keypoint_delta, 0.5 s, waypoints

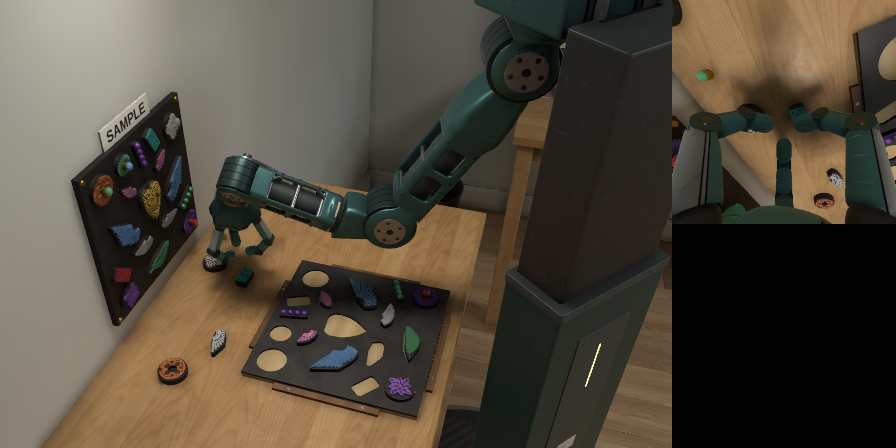R -192 854 1022, -2 100 5, 34 6 -94, 26, tips 0 -22 136, 18 11 137, -18 11 137. Base. Camera 906, 0 61 79, 100 0 0

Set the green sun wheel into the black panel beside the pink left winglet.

R486514682481498514481500477t500491500i508504500m492504500 B500500500
